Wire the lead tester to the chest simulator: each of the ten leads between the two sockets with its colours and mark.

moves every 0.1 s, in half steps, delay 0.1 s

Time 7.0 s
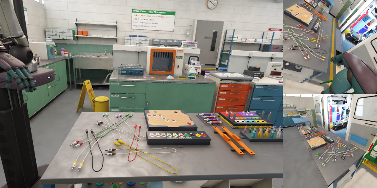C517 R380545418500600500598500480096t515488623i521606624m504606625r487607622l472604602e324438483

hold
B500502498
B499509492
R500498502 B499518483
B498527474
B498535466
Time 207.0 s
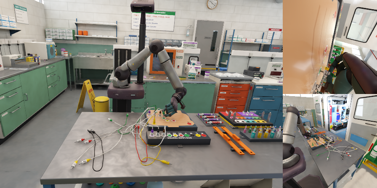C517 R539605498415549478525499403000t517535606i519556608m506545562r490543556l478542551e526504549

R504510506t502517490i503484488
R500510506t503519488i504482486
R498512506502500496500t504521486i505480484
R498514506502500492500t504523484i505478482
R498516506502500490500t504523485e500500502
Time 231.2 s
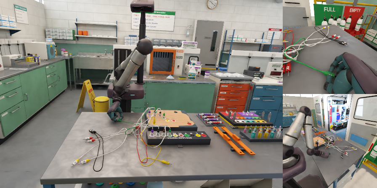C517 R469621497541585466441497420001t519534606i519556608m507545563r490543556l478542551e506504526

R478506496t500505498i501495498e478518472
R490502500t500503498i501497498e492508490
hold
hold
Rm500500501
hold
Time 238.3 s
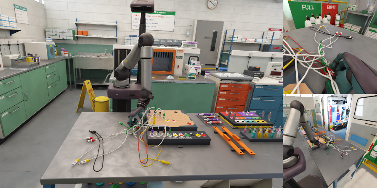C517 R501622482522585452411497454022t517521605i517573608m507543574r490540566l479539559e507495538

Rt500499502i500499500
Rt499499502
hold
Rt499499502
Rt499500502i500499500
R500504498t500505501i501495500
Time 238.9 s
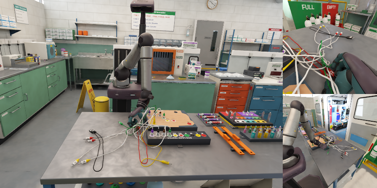C517 R501622481522585452411497454022t517521606i517572608m507543574r490540566l479539559e507495538

R500504494
Ri501495500
Ri500495500
R498504500t499502500i500495500
Rt498497500i500495500
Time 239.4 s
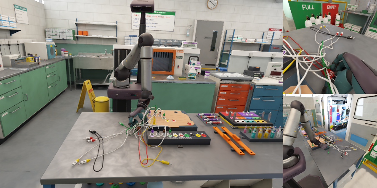C517 R501622480522585452411497454014t518525606i518566608m507543574r490540566l479539559e507495537

Ri500498500
Rt499502500i500497499
Rt500506499i501495497m500500498r500501498l501501498
Rt500509498i502493496m500500497r500500497
Rt499508498i501493497m500500497l501501497
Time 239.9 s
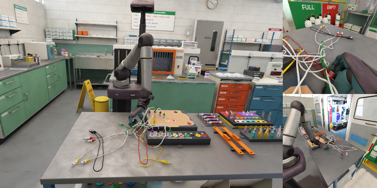C517 R501622480522585452411497454011t518526606i518562607m507543573r490540565l479539559e507495537

Rm500500497r500500497
Rt500507499i501493498m500500497r500500497l500500498
Ri501492497m500500497l500500498
Rt500507498m500500497r500500497l500500498
hold
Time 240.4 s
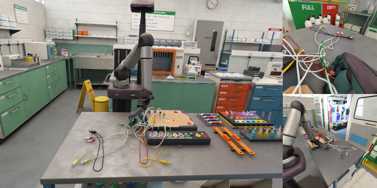C517 R501622480522585452411497454007t519530606i518562607m507543568r490540561l479540555e507495537

Ri501491497m500500497r500501497l500501498
hold
hold
Rt499507497m500501498r500501499l500501498
R496504508
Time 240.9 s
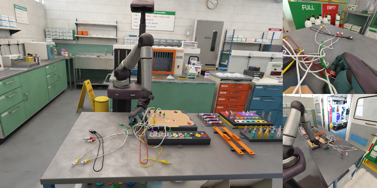C517 R501622480522585452411497454007t519530606i518562608m507543564r490541557l478541552e507495537

R490502528500498500500
R481502552m500501499r500501499
R471500574500496500500
R463500584500494500500
R459500589500492500500i502490496r499501499e510498512
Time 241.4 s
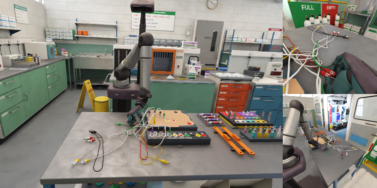C517 R497622489523585452412497453008t519530607i518562608m507545562r490542556l478542551e507494539

R459500589
R459502583500494498500
R469502560
hold
hold
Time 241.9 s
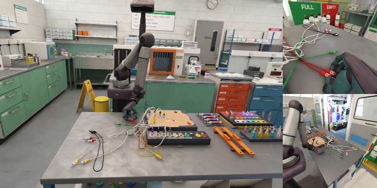C517 R489622505525585453414497449008t519530607i518562608m507545562r489543556l478542551e509494540

R498502506
hold
hold
hold
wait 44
R482502506506488504500
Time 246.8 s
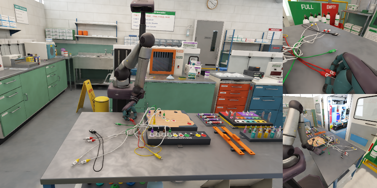C517 R489622505525585453414497449008t519530607i518562608m507545562r489543556l478542551e509494540

R468502510510478508500
R456502513516470512500
R458502513516468514500
R458502513516470512500
R464504512512474510500
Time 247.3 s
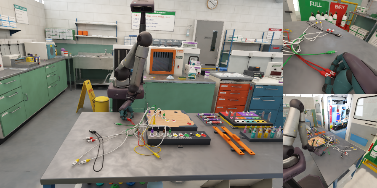C517 R483622507526590464423497436008t520530607i518562608m507545562r489543556l478542551e504492538

R472504510508484506500
hold
hold
hold
hold
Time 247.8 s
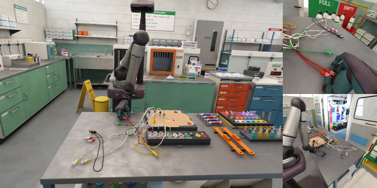C517 R479622508526592472432497427008t520530607i518562608m507545562r489543556l478542551e499491535

hold
hold
hold
hold
hold
hold
hold
hold
hold
hold
hold
hold
hold
hold
Rt497507497
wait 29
Ri501491496
Rt499503499i501496499
Rt500499500i500501500
Rt500497500i500502500
Rt499495501i499504499
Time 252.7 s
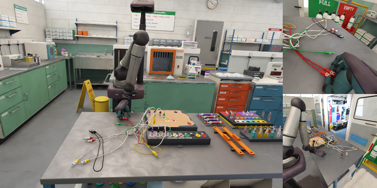C517 R479622508526592472432497427009t520530607i518563608m507545562r489543556l478542551e499491535

Rt497491499i498511499m500499504r500499502l500499501
Rt496489500i498512499m500499506r500498506l501498505
Rt495489500i499507500m500500507r500499505l500499504
Rt496492501m500500506r500499503l501498504
Rt497497501m499500507r500499506l501499505
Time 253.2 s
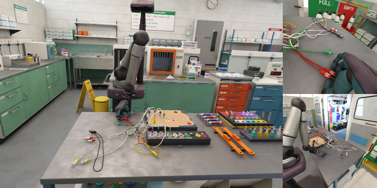C517 R479622508526593472432497427024t518520606i516575607m507544568r490541560l478540554e499491535

Rt499502500i501497499m499499504r500499504l501499504
R500502504t499506499i501494498m500500499r500501500l501501500
R498500502t499508499i501492498m500500497r500500497l501500497
R490486496500500504500t499508499m500500497r500500497l501500497
R478470486504500506500t500498501i499504502m500500503r500499503l500500502
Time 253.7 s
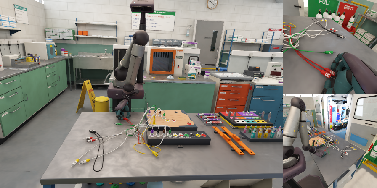C517 R479622508526593473432498427018t517523606i517569606m506544571r490541563l479539557e499491536

R458456469508500510500t500495501r500499503
R437452449516502516500r500500502
R419456431522502524500r500501502l500500502
R409464419530504530500
R407474415534504534500r500500501
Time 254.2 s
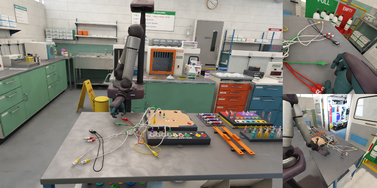C517 R468614500516597481431497427022t517521606i517573608m506544574r490540565l479539559e490480548

R411480411534504534500
R415482409530502534500e675630450
R413486407528502534500e639646428
R413494417526502530500e583634415
R421504429522502524500e539612416
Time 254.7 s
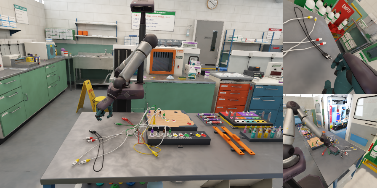C517 R446610478488599508430497428022t517521606i517573608m506544574r490540566l479539560e520504539

R437512443514502516500
R453516457508502510500
R468514472504502506500
R482508486502500502500
hold
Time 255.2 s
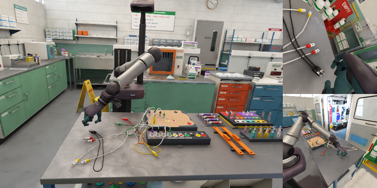C517 R434612467478596517429497429022t517521606i517573608m506544574r490540566l479539560e521516528

hold
hold
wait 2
R504512496
R510528490500502500500
R512540488
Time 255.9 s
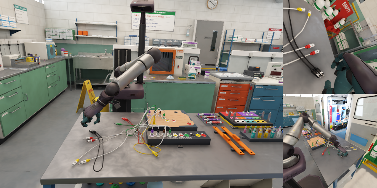C517 R434613466478596517430497429022t517521606i517573608m506544574r490540566l479539560e521517527

R510544490498504500500
R504540494
R502532498
R500518500
hold
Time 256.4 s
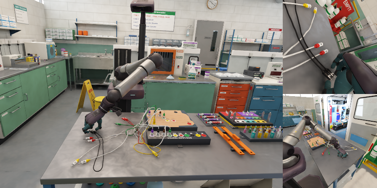C517 R436622464478596517428497431022t517521606i517573608m506544574r490540566l479539560e523524524

hold
Rt501505501i501495500
hold
Ri501495500
Rt501503500i500495500
